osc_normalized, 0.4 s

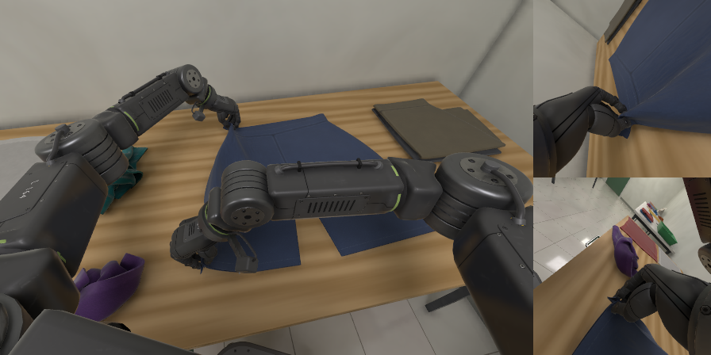R 262 178 877, 0 0 -100, -35 94 0, 1, tips 12 27 104, 18 40 105, 3 41 106, -11 39 102, -23 40 92. L 690 277 834, 11 8 -99, -61 79 -1, 0, tips 15 -38 103, 20 -51 104, 2 -44 107, -10 -41 103, -24 -43 91. Base. Head 14 50. Camera 129 20 1316, 62 15 -77, 24 -97 0

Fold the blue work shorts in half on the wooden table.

[0.081, -0.133, 0.240, 0.000, 0.000, 0.000, 1.00, 0.000, 0.000, 0.000, 0.000, 0.000, 0.000, 0.000, 0.000, 0.000, 0.000, 0.000, 0.000, 0.000, 0.000, 0.000, 0.016, -0.023, 0.087, 0.027, -0.028, -0.002, 1.00, 0.000, 0.000, 0.000, 0.000, 0.000, 0.000, 0.000, 0.000, 0.000, 0.000, 0.000, 0.000, 0.000, 0.000, 0.000, 0.000, 0.000, 0.000, 0.000, 0.000]
